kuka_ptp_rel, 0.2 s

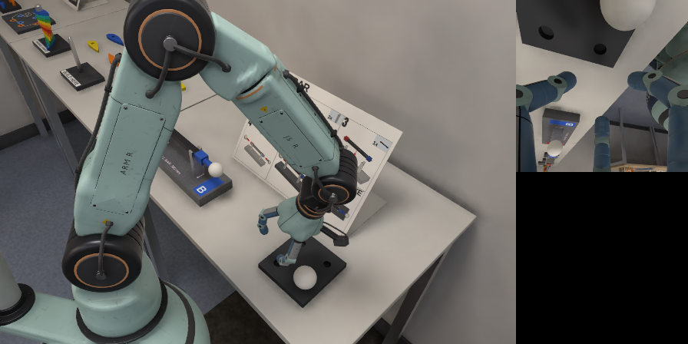R joints 67 16 126 24 55 139, 162 -265 112, 10 34 -93, -73 66 17, 62, tips 0 -39 147, 33 20 147, -34 20 147. Torso joints 280. Base. Camera -358 -337 820, 70 16 -70, 23 -97 0

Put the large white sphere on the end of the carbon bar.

PTP_REL {A1 0.47, A2 -2.54, A3 1.85, A4 -6.52, A5 -8.73, A6 -1.20}
GRIP(61.9)
